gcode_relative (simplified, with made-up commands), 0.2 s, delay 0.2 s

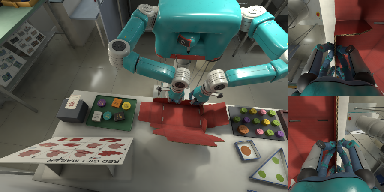R 412 -84 56, -9 -1 -100, -70 71 6, 1, tips 0 -6 121, 8 0 121, 0 8 121, -8 0 120. L 415 25 53, -4 -21 -98, 71 68 -18, 4, tips 0 6 123, 10 0 122, 0 -11 122, -6 0 123. Base. Camera 815 -180 732, -52 -9 -85, -11 99 -4

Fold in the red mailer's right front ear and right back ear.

T1 G91 G1 X0.1 Y0.0 Z1.7 A-0.4 B-2.2 C0.0 S9.5
T1 M100 (thumb) 0.0 -2.9 0.5
T1 M100 (index) 3.7 0.0 0.5
T1 M100 (middle) 0.0 3.5 0.3
T1 M100 (ring) -3.3 0.0 0.3
T2 G91 G1 X-0.3 Y-0.1 Z-1.5 A0.0 B0.0 C0.0 S0.0
T2 M100 (thumb) 0.0 2.2 1.5
T2 M100 (index) 3.5 0.0 3.4
T2 M100 (middle) 0.0 -2.9 3.6
T2 M100 (ring) -2.8 0.0 3.8
